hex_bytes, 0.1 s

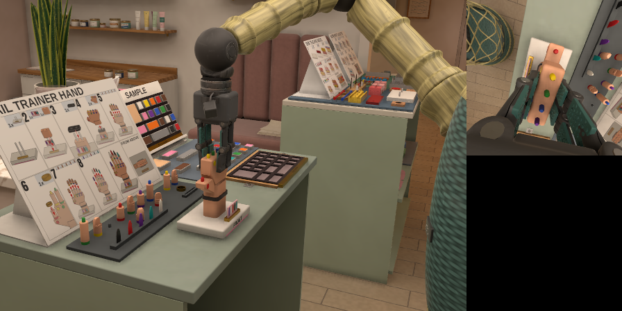R -32 336 1021, 0 100 0, -92 0 40, 28. Camera 481, 1 30 95, 100 -2 0

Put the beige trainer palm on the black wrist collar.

80080080080B811802A08
